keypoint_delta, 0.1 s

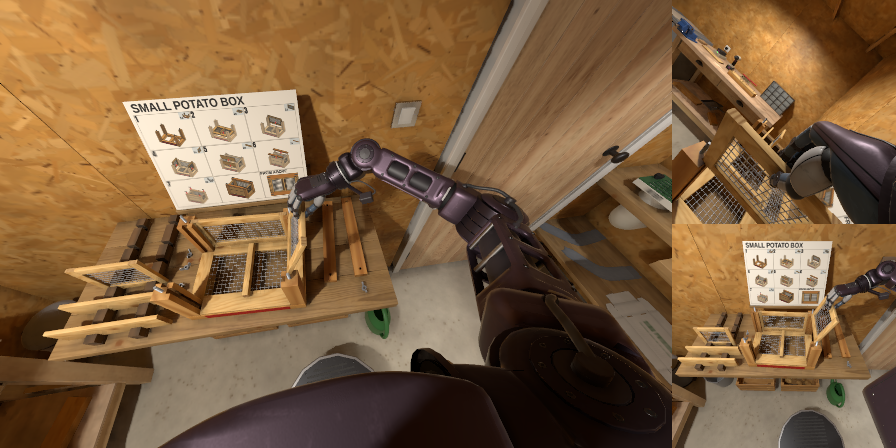R -82 428 335, -37 92 -10, -88 -39 -26, 6, tips 12 31 104, 17 50 105, 3 49 105, -11 47 101, -24 45 91. Base. Head -11 54. Camera 754, 0 81 58, 100 0 0

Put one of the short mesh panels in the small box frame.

R465490496529505502538515505t504533482i500480490m501493497r500498499l500499500 B500500500
